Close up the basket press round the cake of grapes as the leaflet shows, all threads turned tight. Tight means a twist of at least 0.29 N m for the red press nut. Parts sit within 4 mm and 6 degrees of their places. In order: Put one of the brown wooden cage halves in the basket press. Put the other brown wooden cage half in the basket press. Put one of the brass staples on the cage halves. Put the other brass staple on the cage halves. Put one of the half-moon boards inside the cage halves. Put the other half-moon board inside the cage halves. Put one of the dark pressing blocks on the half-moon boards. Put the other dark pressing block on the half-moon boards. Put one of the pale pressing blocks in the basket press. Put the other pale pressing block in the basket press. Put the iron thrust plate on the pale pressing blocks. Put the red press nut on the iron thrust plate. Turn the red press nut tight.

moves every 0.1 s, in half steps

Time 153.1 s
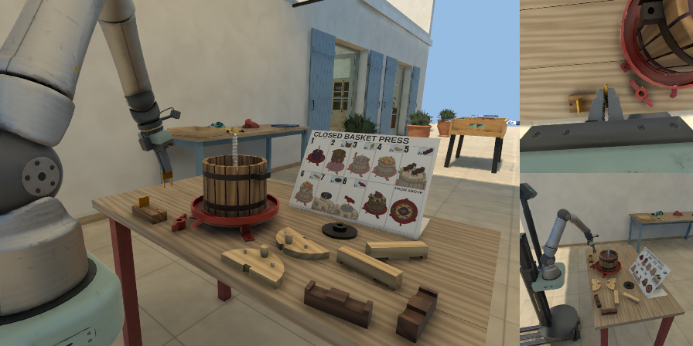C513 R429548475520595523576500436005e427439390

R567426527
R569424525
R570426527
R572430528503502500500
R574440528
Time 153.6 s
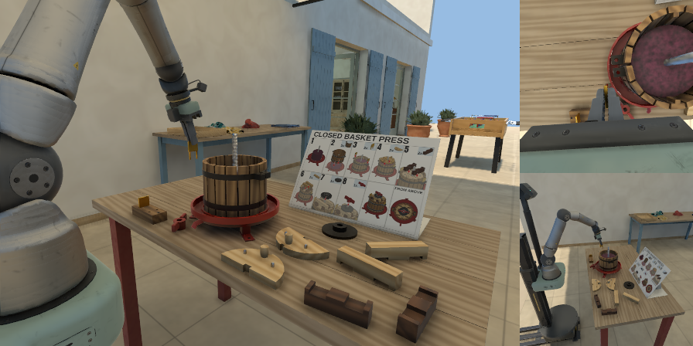C513 R448528482519595524576501435005e434437385

R573454527
R555486522
R532518513
R514532506
R503532500
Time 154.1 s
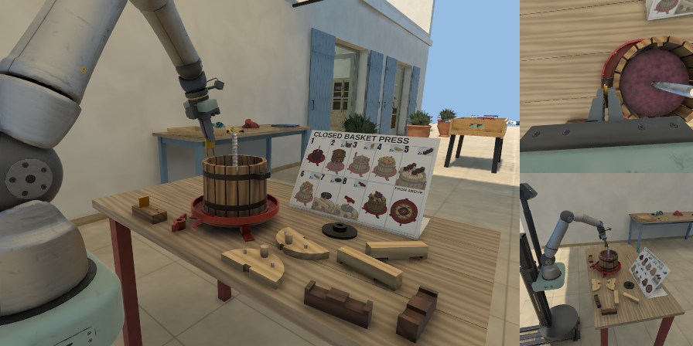C513 R459529486520595524576501435005e439440388

R499520499
R500508500
hold
hold
hold
R499502501499498499500
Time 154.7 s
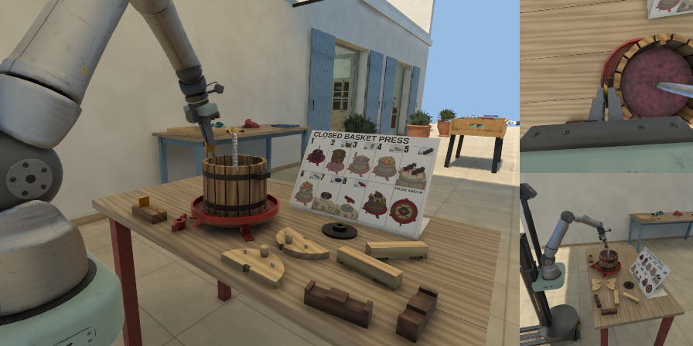C513 R459531487520595524576500435005e440440389

R500506503497496500500
R500508503
R500508500500498500500e510504502
R499510499
R500510500
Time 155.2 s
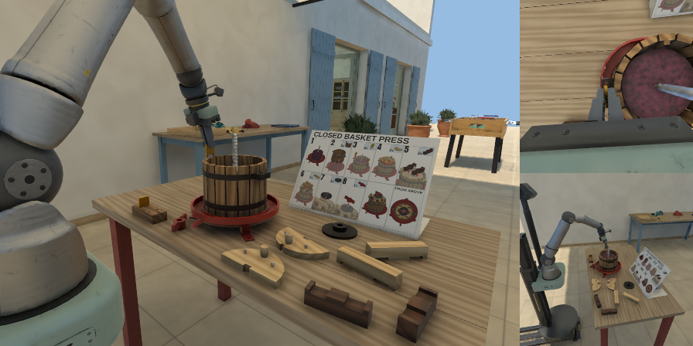C513 R459533487519595523577500437005e441441390

R499508501
R500508500
R499510499
R499510499
R500510500
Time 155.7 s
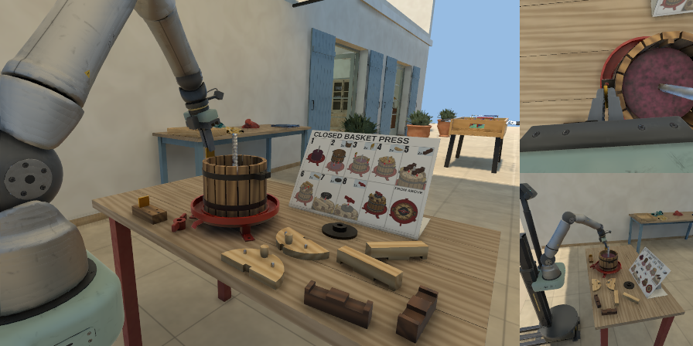C513 R459536487520595524577500437005e441442391

R500510500
R500510500
R500508500
R500508500
R500508500
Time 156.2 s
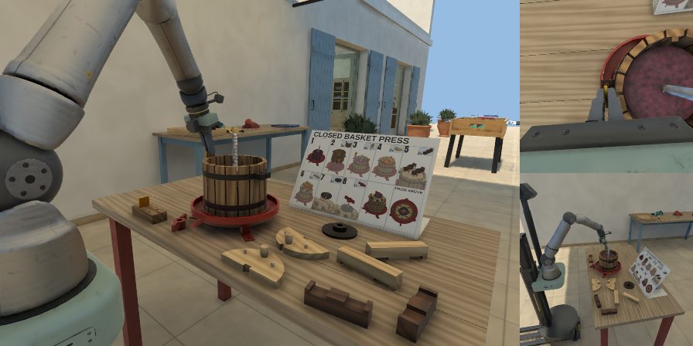C513 R459538487519595523577500437005e441443392

hold
hold
hold
R500498500500500500515
hold
hold
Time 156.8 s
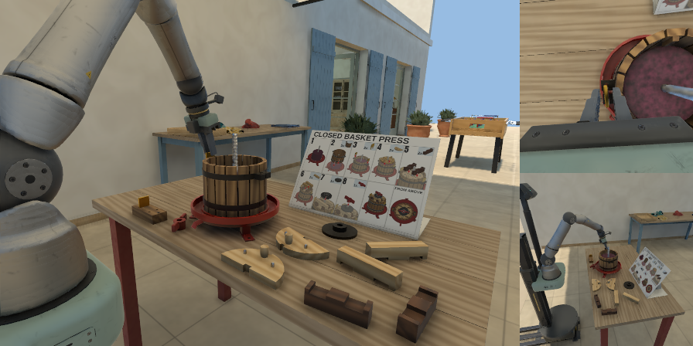C513 R459538487519595523577500437020e442443392

hold
hold
hold
hold
hold
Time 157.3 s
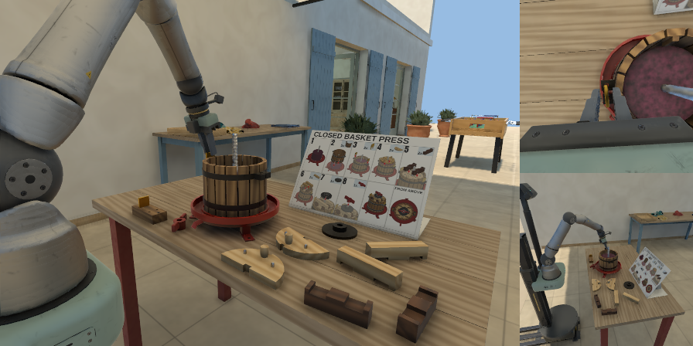C513 R459538487519595523577500437020e442443392

hold
hold
hold
hold
hold
R499480499500500500512
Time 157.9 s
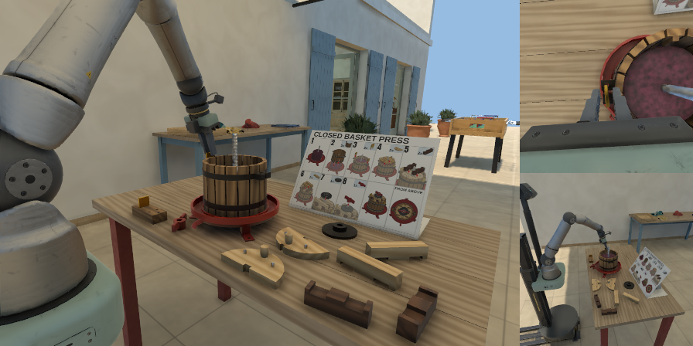C513 R459538487519595523577500437020e442443392

R496460499
R475462494
R451480489
R425506486
R408526483500502500500
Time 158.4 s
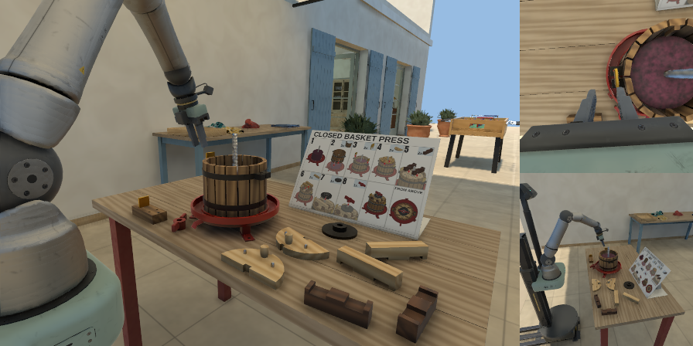C513 R448532485519595524577500437032e436439389

R404542481
R406550480
R407552481
R407552481
R411552480
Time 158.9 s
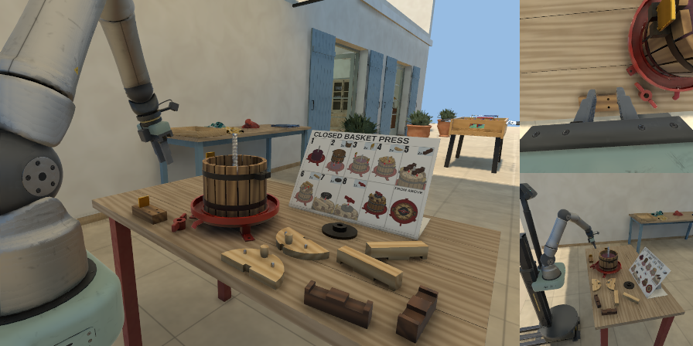C513 R424544480520595523577500436032e426440392

R414550483
R425544486
R439536486
R454526489
R466518494
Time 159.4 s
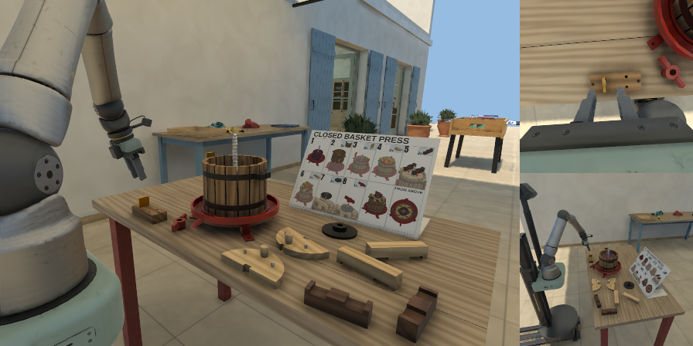C513 R403557475520595523577500436032e416443397

R483510497
hold
hold
hold
R506518506500502500500
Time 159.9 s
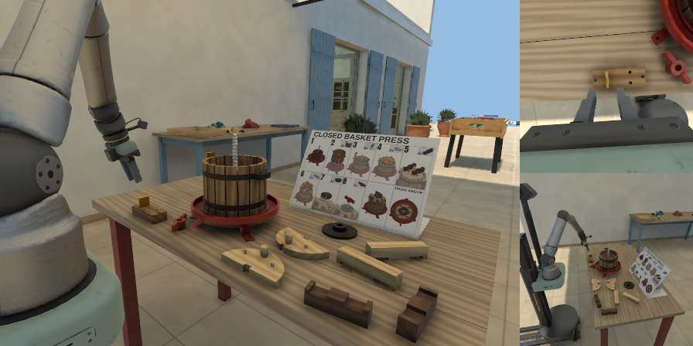C513 R401559475520595523577500436032e415443398

R510536510
R511544512e505522528
R513544510
R510544510501502501500
R507540510
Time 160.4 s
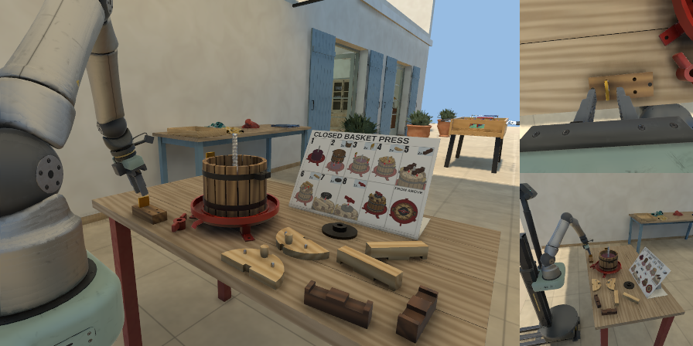C513 R404571478519595523576500435032e415449405

R507530507
R506522506
R503512503
hold
hold
hold
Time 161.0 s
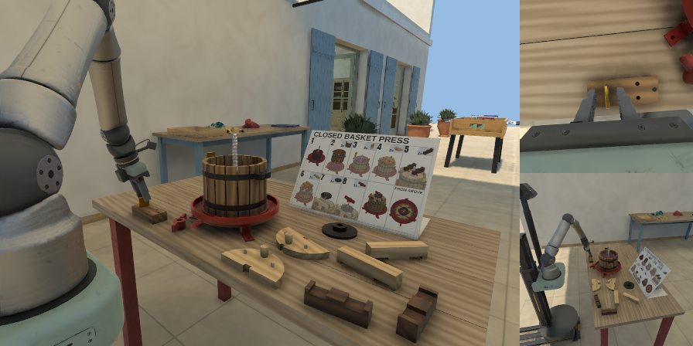C513 R405575479519595523576500435032e415452408

R500500500500500500468
hold
hold
hold
R500492500
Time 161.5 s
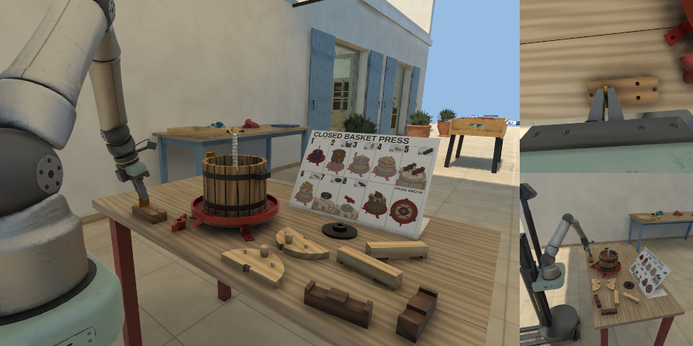C513 R405575479519595523576500435005e415452408

R500476500
R500464500
R500462500
R499472499
R500486500
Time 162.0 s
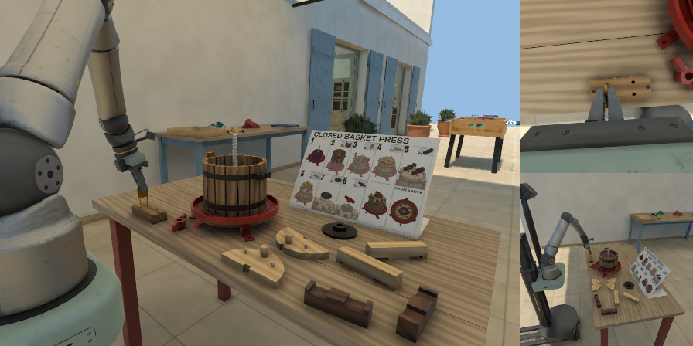C513 R405567479519595523576501435005e416448404

hold
hold
hold
R504482499
R513462496
R536446488
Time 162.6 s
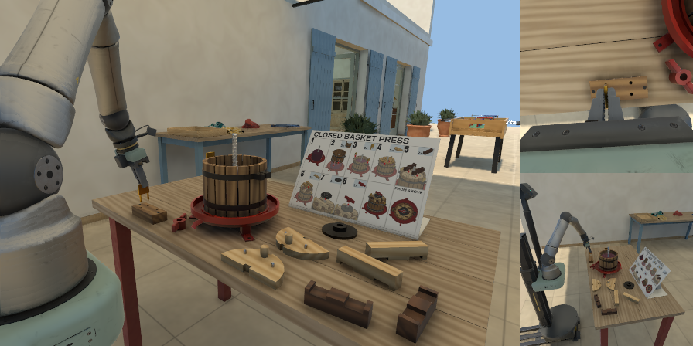C513 R406562479520595523576501435005e418446401

R558438483
R571434479
R571434479499498499500
R571434479
R571432479
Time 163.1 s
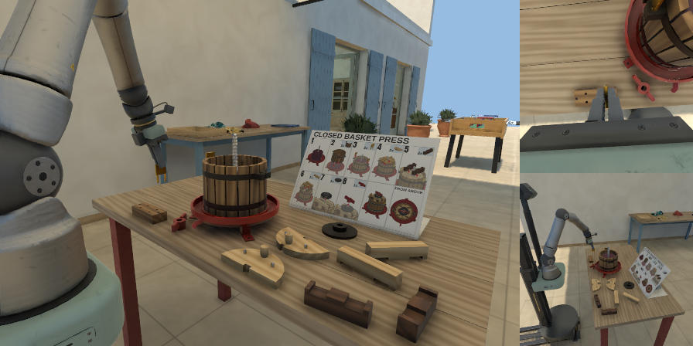C513 R424544473520595523576500436005e426437386

R571432479
R573434480
R573436480
R575438477
R581450477
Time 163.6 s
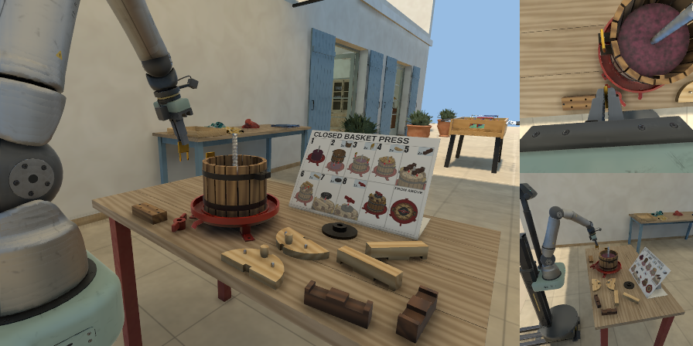C513 R445526467520595523577500436005e430431372

R587464475500500500500
R592480472
R595492472
R595500472500498500500
R595500472
